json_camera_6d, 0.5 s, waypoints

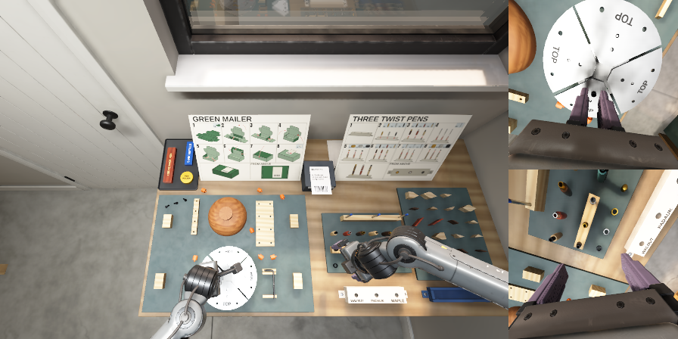R 299 295 768, 0 36 93, 51 80 -31, 94. L -131 357 786, 0 36 93, 17 92 -36, 20. Base. Head 0 69. Camera 1812, 0 -36 -93
{"right": {"position": [0.299, 0.295, 0.768], "rotation": [0.859, -0.477, 0.187, 0.512, 0.801, -0.311], "gripper": 0.094}, "left": {"position": [-0.131, 0.357, 0.786], "rotation": [0.985, -0.160, 0.059, 0.170, 0.919, -0.357], "gripper": 0.020}, "base": [0.000, 0.000, 0.000], "head": [0.001, 1.200]}

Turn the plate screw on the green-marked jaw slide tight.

{"right": {"position": [0.299, 0.296, 0.768], "rotation": [0.859, -0.477, 0.187, 0.512, 0.801, -0.311], "gripper": 0.094}, "left": {"position": [-0.131, 0.362, 0.796], "rotation": [0.986, -0.159, 0.059, 0.169, 0.919, -0.357], "gripper": 0.020}, "base": [0.000, 0.000, 0.000], "head": [0.001, 1.200]}
